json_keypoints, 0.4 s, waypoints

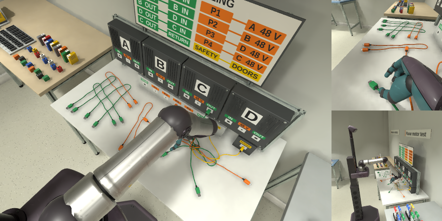R 504 17 849, -57 6 -82, 10 99 0, 16, tips 15 25 124, 15 69 125, 6 43 74, -10 40 66, -22 39 59. Base. Camera 155 -194 1760, 46 32 -83, 60 -80 3
{"arm": {"points": [572.3, 10.2, 947.4, 502.2, -0.6, 848.9, 506.0, 35.3, 848.9], "thumb": [14.6, 25.0, 123.8], "index": [15.4, 68.9, 125.2], "middle": [6.5, 43.1, 73.8], "ring": [-9.8, 40.2, 65.9], "little": [-21.6, 38.8, 59.2]}, "base": [0.0, 0.0, 0.000]}

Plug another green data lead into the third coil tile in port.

{"arm": {"points": [537.2, -23.6, 926.2, 468.6, -4.1, 828.0, 486.9, 27.0, 828.0], "thumb": [14.3, 24.3, 123.9], "index": [15.2, 68.9, 125.5], "middle": [6.3, 43.2, 73.9], "ring": [-9.9, 40.5, 65.7], "little": [-21.5, 39.4, 58.8]}, "base": [0.1, 0.1, 0.000]}
